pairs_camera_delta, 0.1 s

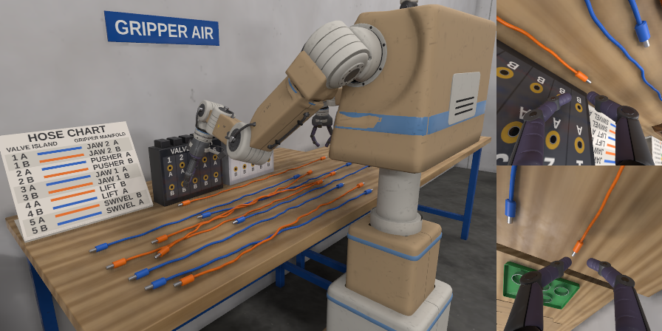R 347 -101 1600, 10 89 44, -93 -7 36, 23, tips 0 -20 146, 0 20 146. L -196 52 1102, -35 90 26, -4 26 -96, 24, tips 0 20 146, 0 -20 146. Base. Camera 416, -3 -96 -27

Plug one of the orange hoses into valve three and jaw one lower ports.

R: position x=+0 y=+2 z=+0 grip=+1 thumb thumb_x=+0 thumb_y=+0 thumb_z=+0 index index_x=+0 index_y=+1 index_z=+0 | L: position x=+1 y=+2 z=+0 grip=+1 thumb thumb_x=+0 thumb_y=+0 thumb_z=+0 index index_x=+0 index_y=+0 index_z=+0 | base forward=+0 left=+0 turn_left=+0.0
